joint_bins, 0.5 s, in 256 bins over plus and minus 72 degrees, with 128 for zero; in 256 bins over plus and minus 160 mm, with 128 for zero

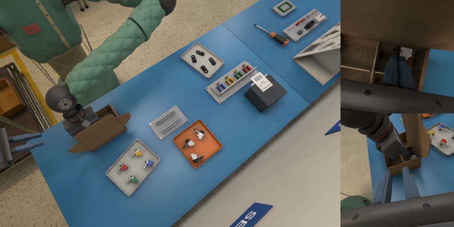R joints 91 65 -76 112 -49 54 -41, 727 -215 1053, 15 85 -50, 99 -17 0, 20. L joints 108 22 -100 105 -101 79 83, 784 -75 942, 44 -1 -90, -2 -100 0, 5. Torso joints 481. Base. Camera 1102 27 1692, -27 24 -93, 61 79 3

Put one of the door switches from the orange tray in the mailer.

128 128 128 128 128 128 128 47 127 128 127 128 127 127 129 45 128 128 128 128
